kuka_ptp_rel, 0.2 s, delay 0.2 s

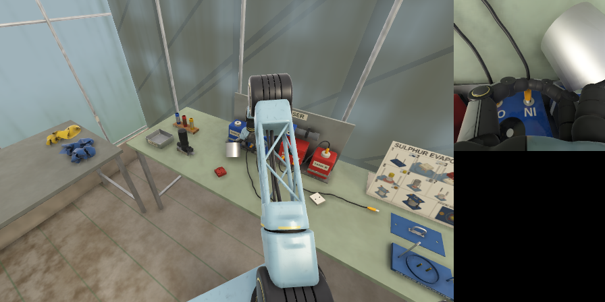R joints 20 52 -5 81 8 40 -61, 822 -320 910, 14 -4 -99, 84 53 10, 0, tips 0 -13 158, 30 98 174, 0 5 160, -30 94 176. Torso joints 545. Base. Head -23 41. Camera 16 171 1705, 70 -30 -65, -39 -92 0

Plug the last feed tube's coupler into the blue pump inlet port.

PTP_REL {A1 -0.04, A2 -0.87, A3 0.00, A4 1.19, A5 -0.04, A6 -0.35, A7 -0.05}
SET_base({forward 0.2, left 0.0, turn_left -0.05})
